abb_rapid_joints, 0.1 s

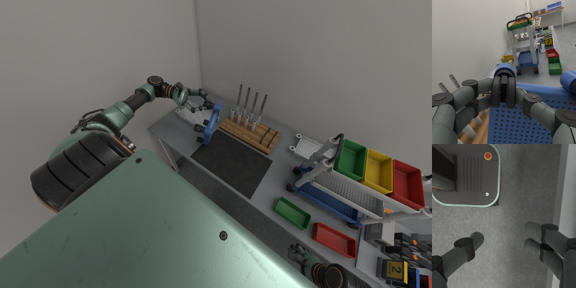R joints -35 5 134 13 -96 -1, 237 -209 75, 4 16 -99, 99 10 5, 49, tips 0 -33 145, 12 33 146, -12 33 146. L joints 4 61 75 139 -80 -22, 501 409 328, 38 -90 -22, -89 -30 -34, 21, tips 0 19 144, 12 -19 146, -12 -19 146. Torso joints 769. Base. Head 37 55. Camera 109 47 768, 45 35 -82, 61 -79 0
T_ROB_R: MoveAbsJ [-35.1,4.9,134.0,13.2,-95.9,-1.2], vmax, fine, tool0;
T_ROB_R: g_MoveTo 49.2;
T_ROB_R: Set_thumb [0.0,-33.5,145.1];
T_ROB_R: Set_index [11.5,33.0,146.2];
T_ROB_R: Set_middle [-11.5,32.6,146.3];
T_ROB_L: MoveAbsJ [3.9,61.2,74.7,139.1,-79.9,-21.7], vmax, fine, tool0;
T_ROB_L: g_MoveTo 21.1;
T_ROB_L: Set_thumb [0.0,18.8,144.1];
T_ROB_L: Set_index [11.5,-19.5,146.1];
T_ROB_L: Set_middle [-11.5,-19.4,145.9];
Set_torso [768.9];
Set_base [0.0,0.0,0.0];
Set_head [37.4,55.0];

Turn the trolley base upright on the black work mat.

T_ROB_R: MoveAbsJ [-35.3,5.3,134.0,13.5,-95.6,-1.0], vmax, fine, tool0;
T_ROB_R: g_MoveTo 49.6;
T_ROB_R: Set_thumb [0.0,-33.1,145.0];
T_ROB_R: Set_index [11.5,33.1,146.1];
T_ROB_R: Set_middle [-11.5,33.0,146.3];
T_ROB_L: MoveAbsJ [3.4,62.2,75.1,140.5,-79.4,-21.6], vmax, fine, tool0;
T_ROB_L: g_MoveTo 6.2;
T_ROB_L: Set_thumb [0.0,-14.4,124.7];
T_ROB_L: Set_index [11.5,9.6,132.4];
T_ROB_L: Set_middle [-11.5,8.7,133.7];
Set_base [0.0,0.1,0.0];
